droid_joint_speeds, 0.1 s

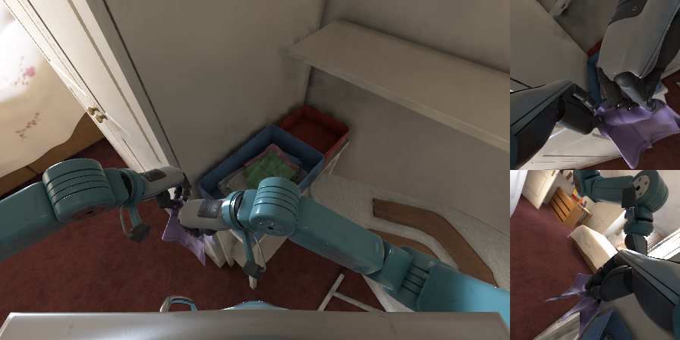R joints 28 11 -62 119 32 -65 -2, 288 122 978, 7 27 -96, 23 93 27, 0, tips 10 41 124, 21 45 124, 1 51 127. L joints 24 54 -43 139 34 -73 35, 356 174 978, 0 0 -100, -87 49 0, 0, tips 17 -41 123, 21 -57 123, 2 -52 125. Torso joints 396. Base. Head 0 54. Camera 114 0 1443, 58 0 -81, 0 -100 0

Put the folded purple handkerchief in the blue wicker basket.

[0.02, 0.06, 0.03, -0.03, 0.08, 0.06, -0.06, 0.99, 0.000, 0.000, 0.000, 0.000, 0.000, 0.000, 0.000, 0.000, 0.000, 0.06, -0.15, -0.06, -0.09, -0.06, -0.06, -0.02, 1.00, 0.000, 0.000, 0.000, 0.000, 0.000, 0.000, 0.000, 0.000, 0.000, 0.000, 0.000, 0.000, 0.00, 0.00, 0.00]
